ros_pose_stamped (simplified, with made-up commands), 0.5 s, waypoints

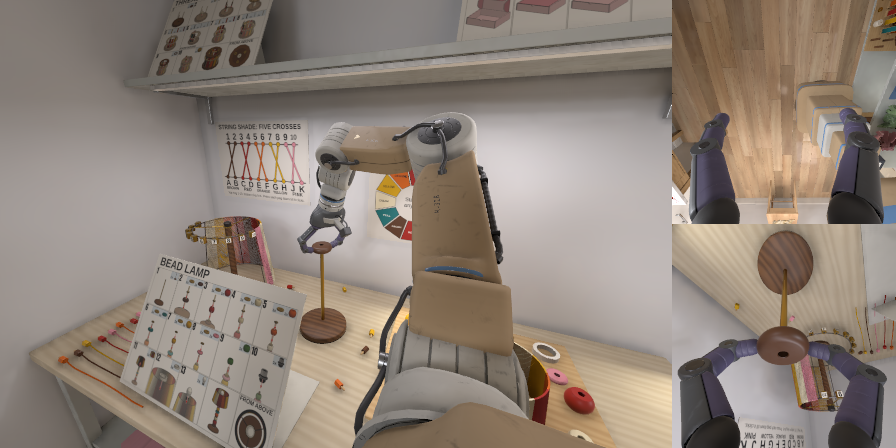R 335 -682 250, 29 -22 -93, 60 80 0, 48, tips 0 -34 131, 0 31 131. L 434 362 254, 0 0 -100, 0 -100 0, 126, tips 0 75 146, 0 -74 147. Base. Head -69 19. Camera 60 -88 550, 34 -88 -33, -93 -36 0
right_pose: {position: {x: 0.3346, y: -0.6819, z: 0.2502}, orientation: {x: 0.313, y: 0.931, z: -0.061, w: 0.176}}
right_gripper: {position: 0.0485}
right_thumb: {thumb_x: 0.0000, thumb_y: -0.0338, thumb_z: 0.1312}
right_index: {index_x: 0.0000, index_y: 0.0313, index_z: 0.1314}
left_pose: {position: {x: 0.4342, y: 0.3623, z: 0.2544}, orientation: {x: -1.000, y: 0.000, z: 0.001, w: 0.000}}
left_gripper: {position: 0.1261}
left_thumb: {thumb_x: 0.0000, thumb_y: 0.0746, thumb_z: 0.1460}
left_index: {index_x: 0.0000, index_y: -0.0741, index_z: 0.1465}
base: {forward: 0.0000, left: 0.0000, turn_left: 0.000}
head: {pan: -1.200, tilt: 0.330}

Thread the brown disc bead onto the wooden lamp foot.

right_pose: {position: {x: 0.3346, y: -0.6816, z: 0.1180}, orientation: {x: 0.313, y: 0.931, z: -0.060, w: 0.175}}
right_gripper: {position: 0.0336}
right_thumb: {thumb_x: 0.0000, thumb_y: -0.0234, thumb_z: 0.1278}
right_index: {index_x: 0.0000, index_y: 0.0145, index_z: 0.1255}
left_pose: {position: {x: 0.4341, y: 0.3621, z: 0.2544}, orientation: {x: -1.000, y: 0.000, z: 0.001, w: 0.000}}
head: {pan: -1.200, tilt: 0.333}
